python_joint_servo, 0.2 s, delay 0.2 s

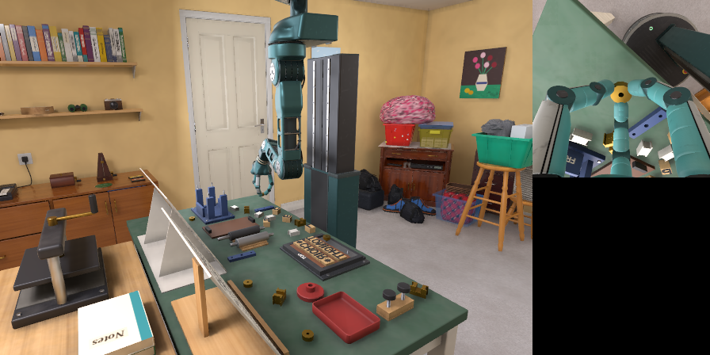R joints 102 -8 114 17 -70 154, 46 -310 50, 1 1 -100, -23 97 1, 20, tips 0 -18 152, 15 9 153, -16 9 152. Torso joints 792. Base. Camera 695 1041 526, -43 -86 -26, -89 45 -3
arm.servo_j([1.782, -0.141, 1.988, 0.302, -1.221, 2.692])
arm.gripper.move(0.020)
arm.move_thumb(0.000, -0.018, 0.152)
arm.move_index(0.015, 0.009, 0.153)
arm.move_middle(-0.016, 0.009, 0.152)
torso.move(0.792)
base.move(0.000, 0.000, 0.000)

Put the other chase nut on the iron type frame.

arm.servo_j([1.776, -0.136, 1.977, 0.285, -1.204, 2.705])
arm.gripper.move(0.005)
arm.move_thumb(0.000, -0.012, 0.149)
arm.move_index(0.004, 0.007, 0.148)
arm.move_middle(-0.010, 0.007, 0.150)
